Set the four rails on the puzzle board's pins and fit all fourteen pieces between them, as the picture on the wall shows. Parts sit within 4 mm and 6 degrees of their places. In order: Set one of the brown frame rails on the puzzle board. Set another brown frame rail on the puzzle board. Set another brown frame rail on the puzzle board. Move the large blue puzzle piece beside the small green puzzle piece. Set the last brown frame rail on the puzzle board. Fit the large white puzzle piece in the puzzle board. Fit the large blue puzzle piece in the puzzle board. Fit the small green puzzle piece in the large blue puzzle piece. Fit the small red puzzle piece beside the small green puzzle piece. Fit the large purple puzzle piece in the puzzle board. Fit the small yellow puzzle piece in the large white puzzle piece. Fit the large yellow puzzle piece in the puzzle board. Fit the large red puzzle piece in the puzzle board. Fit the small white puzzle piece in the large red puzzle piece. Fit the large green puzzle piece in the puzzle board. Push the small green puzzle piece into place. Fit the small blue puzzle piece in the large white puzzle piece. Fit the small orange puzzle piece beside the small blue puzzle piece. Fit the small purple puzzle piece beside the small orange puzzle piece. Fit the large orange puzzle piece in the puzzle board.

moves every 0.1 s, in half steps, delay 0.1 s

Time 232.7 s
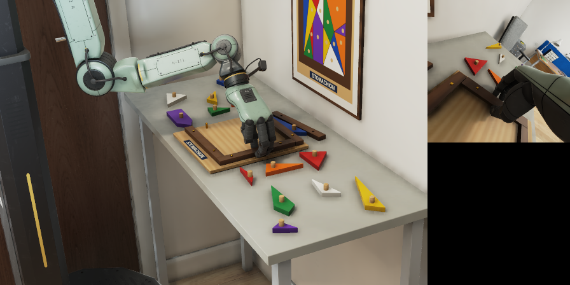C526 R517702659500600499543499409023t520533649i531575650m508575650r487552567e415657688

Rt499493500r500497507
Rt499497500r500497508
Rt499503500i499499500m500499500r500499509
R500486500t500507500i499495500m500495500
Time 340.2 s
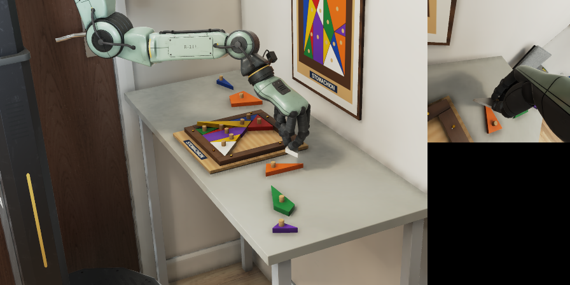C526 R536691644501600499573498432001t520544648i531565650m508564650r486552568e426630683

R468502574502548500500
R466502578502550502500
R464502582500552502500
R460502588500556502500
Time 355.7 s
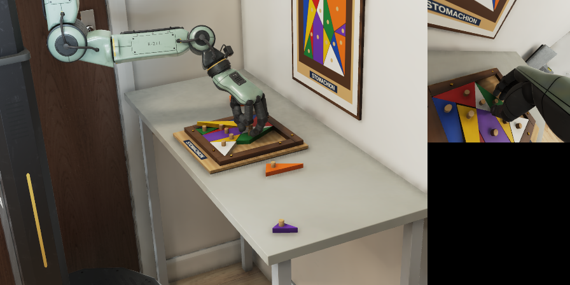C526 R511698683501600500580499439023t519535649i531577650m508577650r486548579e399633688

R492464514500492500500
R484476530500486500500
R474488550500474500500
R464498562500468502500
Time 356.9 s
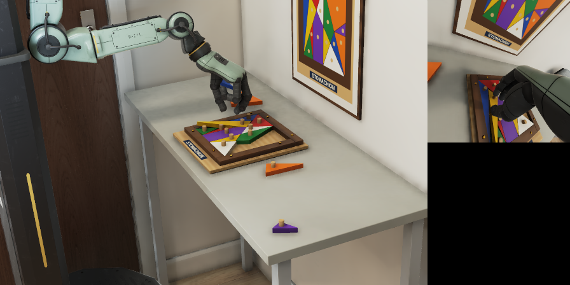C526 R500691703500600500596500472022t519535649i531577650m508577650r486549580e386632684

B497500500
B486500500
B472500500
B462500500
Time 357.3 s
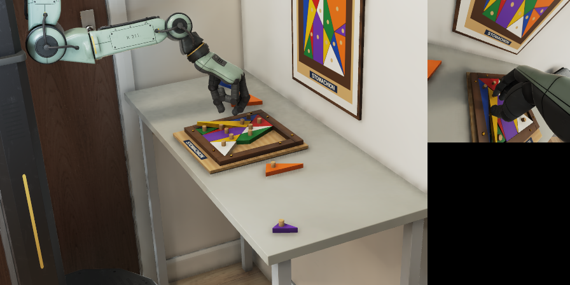C526 R497692701500600500596500472022t519535649i531577650m508577650r486549580e384632683

B458500500
B462500500
B473500500
B488500500
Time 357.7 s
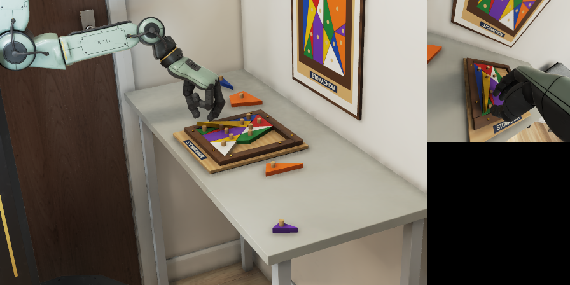C526 R480690692501600501596500472022t519535649i531577650m508577650r486549580e369632675

hold
hold
hold
hold
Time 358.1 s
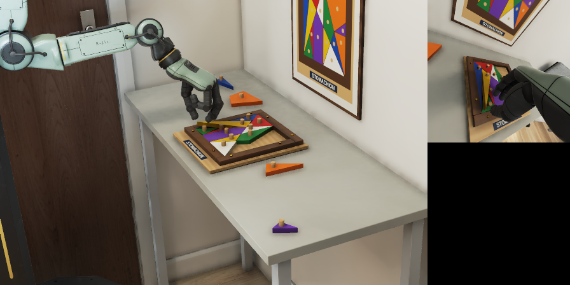C526 R481691692500600500596500472022t519535649i531577650m508577650r486549580e367632674

hold
hold
hold
hold
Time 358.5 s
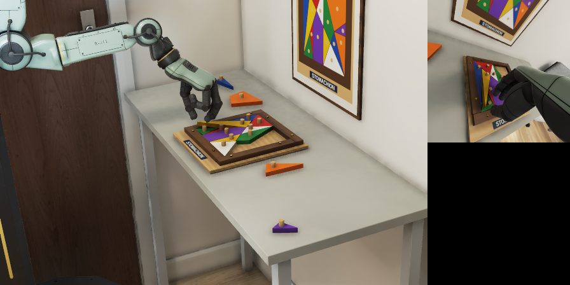C526 R480691692500600500596500472022t519535649i531577650m508577650r486549580e367632674

R500504500
R502508498
R502510498
R502512500
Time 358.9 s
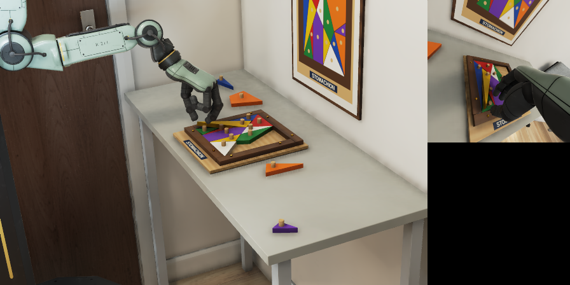C526 R480692692500600500596500472022t519535649i531577650m508577650r486549580e367632674

R502512500
R502510500
R500510500
R500510500
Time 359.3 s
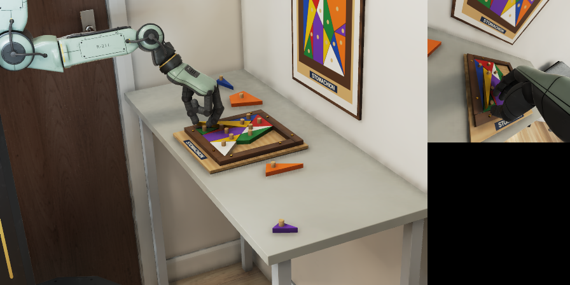C526 R481695692500600500596500472022t519535649i531577650m508577650r486549580e367632674

R500510500
R500512500
R500512500
R500510500
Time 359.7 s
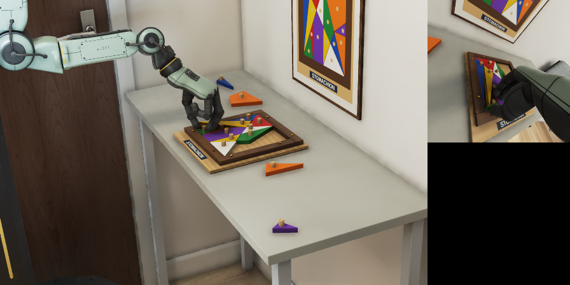C526 R481697692500600500596500472022t519535649i531577650m508577650r486549580e367632674

R500510500
R500510500
hold
hold
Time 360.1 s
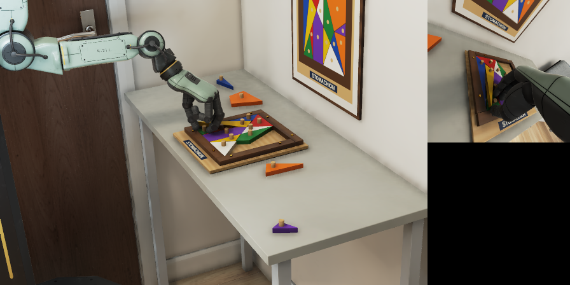C526 R481699692500600500596500472022t519535649i531577650m508577650r486549580e368632674

Rt501503500i500499500m500498500
Rt500505500i500496500m500495500
Rt500506500m500495500
Rt500506500i500496500m500495500
R500504500t500506500i500496501m500494500
Rt500506500i500496501m500495500
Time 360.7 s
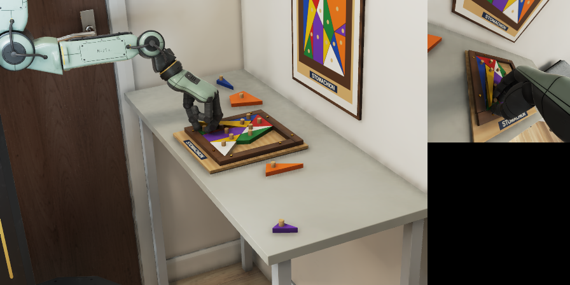C526 R481699692500600501596500472014t519539649i531573650m508572650r486549580e368632674

Rt500507499i500495500m500494500
Rt500507499i500498499m500494500
hold
Rt501505499i499495499m500499499r500500499
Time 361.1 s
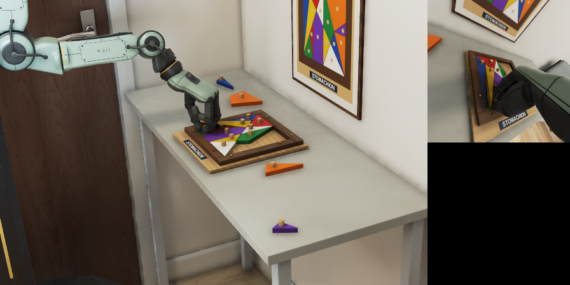C526 R481699692500600501596500472004t519544649i531570651m508565650r486549580e368632674

Rt501508497i498493498m499499498r500500496
Ri498492498
Rt501509497i499492498m500498499r500500496
R498502500498502500500r500500497
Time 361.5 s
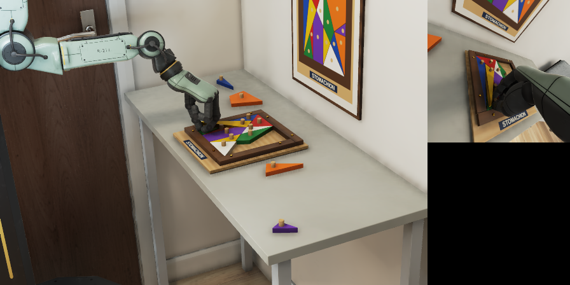C526 R481699692500600501596500472001t519546649i531569651m508562649r486549577e368632674

R498502498r500500497
R500502498500504502500r500501497
R500502496500506502500t502508498r500501497
R500502496500506500500
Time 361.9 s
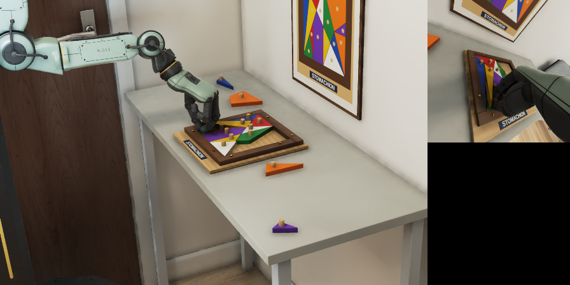C526 R481699692500600500595500470000t518546649i532569651m508561648r486549573e368632674

Rr500501497
R498502498500502502500
hold
Rr500501498
